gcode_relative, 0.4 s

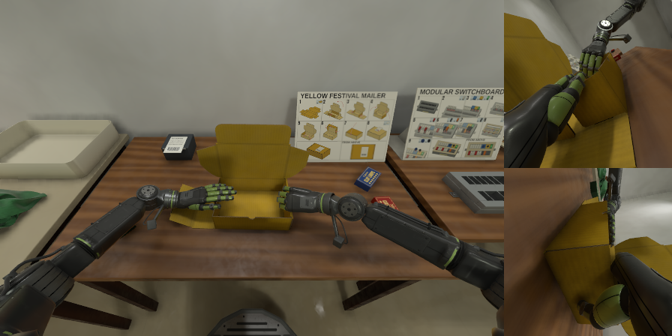R 481 -123 33, 65 22 -73, -10 97 20, 8, tips 14 35 123, 21 58 124, 5 58 126, -12 59 121, -28 60 110. L 458 130 5, 0 -60 -80, -17 79 -59, 28, tips 50 -106 74, 27 -143 97, 4 -154 102, -18 -145 97, -40 -121 86. Base. Head 0 45. Camera 99 1 585, 71 0 -71, 0 -100 0

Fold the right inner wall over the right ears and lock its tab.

T1 G91 G1 X-0.9 Y0.2 Z-15.6 A-0.7 B0.3 C-0.6 S0.1
T1 M100 (thumb) -0.3 -1.3 0.6
T1 M100 (index) 0.3 1.3 0.1
T2 G91 G1 X-1.1 Y0.2 Z0.7 A0.0 B0.0 C0.0 S31.0
T2 M100 (thumb) -1.0 -0.4 0.6
T2 M100 (little) 1.0 -1.0 -0.6
